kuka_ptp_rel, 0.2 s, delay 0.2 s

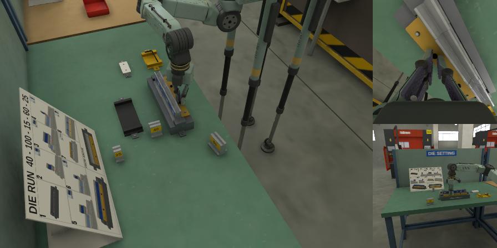R joints 8 108 -81 100 110 -95 40, 575 346 68, 0 0 -100, 81 -59 0, 8. Torso joints 583. Base. Camera 845 1095 824, -24 -62 -75, -93 37 0

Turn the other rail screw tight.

PTP_REL {A1 0.01, A2 0.37, A3 -0.28, A4 0.10, A5 0.17, A6 0.51, A7 6.06}
GRIP(0.3)
